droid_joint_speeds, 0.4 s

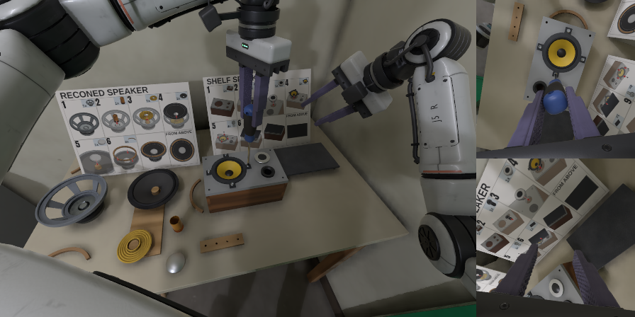R joints 63 3 -19 72 -136 96 55, 652 -34 251, 37 51 -78, -27 -74 -62, 57. L joints 107 22 -87 75 -77 103 -161, 513 113 292, 0 0 -100, 59 81 0, 33. Torso joints 366. Base. Head 18 46. Camera 146 25 536, 66 22 -72, 31 -95 0

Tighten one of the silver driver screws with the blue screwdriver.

[0.00, 0.00, 0.00, 0.01, 0.00, 0.00, 0.00, 0.56, 0.03, -0.01, -0.01, -0.02, 0.03, 0.01, 0.48, 0.99, 0.000, 0.000, 0.000, 0.000, 0.00, 0.00]
